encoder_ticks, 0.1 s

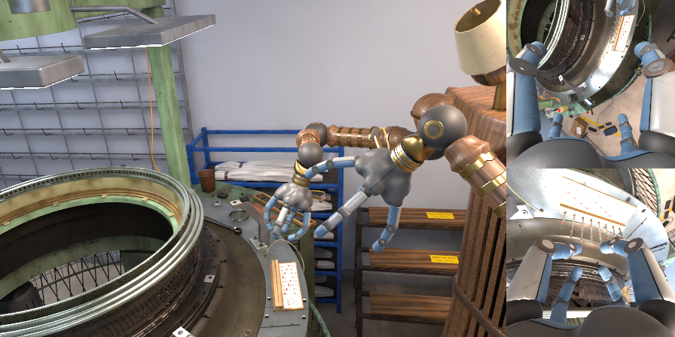R joints 48 85 -79 124 70 -90 18, 669 -139 212, 41 8 -91, 51 81 30, 55, tips 0 -36 179, 38 0 179, 0 38 179, -38 0 179. L joints 68 92 -45 119 -75 88 -78, 601 256 510, 48 -43 -76, -70 -71 -4, 195, tips 0 110 179, 110 0 179, 0 -110 179, -110 0 179. Torso joints 541. Camera 906 1032 996, -12 -90 -41, -98 17 -7
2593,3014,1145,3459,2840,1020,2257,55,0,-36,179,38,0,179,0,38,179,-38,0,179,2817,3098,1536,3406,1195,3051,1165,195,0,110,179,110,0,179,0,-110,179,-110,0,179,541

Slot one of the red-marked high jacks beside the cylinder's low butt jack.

2635,2995,1151,3458,2861,1068,2113,36,0,-25,179,26,0,179,0,26,179,-26,0,179,2817,3099,1536,3405,1195,3052,1165,195,0,110,179,110,0,179,0,-110,179,-110,0,179,541
